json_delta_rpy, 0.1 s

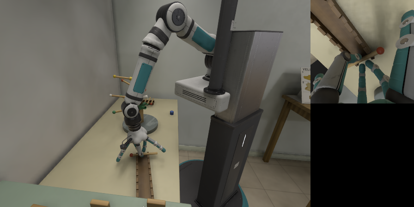R 111 465 39, -8 -15 -99, 88 -48 0, 17, tips 0 -16 146, 113 -36 129, 10 13 146, -10 13 147, -112 -37 129. Base. Camera -415 747 576, 75 -52 -41, -57 -82 0

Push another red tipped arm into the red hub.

{"arm": {"position": {"x": 0.5, "y": -0.1, "z": -3.0}, "grip": 0.10, "thumb": {"thumb_x": 0.0, "thumb_y": 1.5, "thumb_z": -0.7}, "middle": {"middle_x": -1.1, "middle_y": -1.3, "middle_z": -0.2}, "ring": {"ring_x": 0.6, "ring_y": -1.5, "ring_z": 0.3}}}
